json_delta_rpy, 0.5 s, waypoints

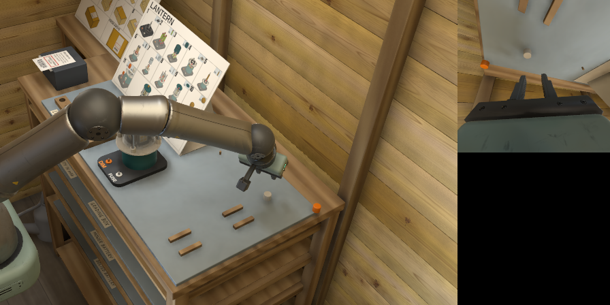R 701 -215 105, 46 25 -85, -48 88 0, 32. Camera -62 -975 1100, 48 58 -66, 81 -58 8

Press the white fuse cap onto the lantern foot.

{"arm": {"position": {"x": 7.9, "y": -10.3, "z": -48.7}, "rotation": {"roll": 0.7, "pitch": -1.3, "yaw": 0.0}}}
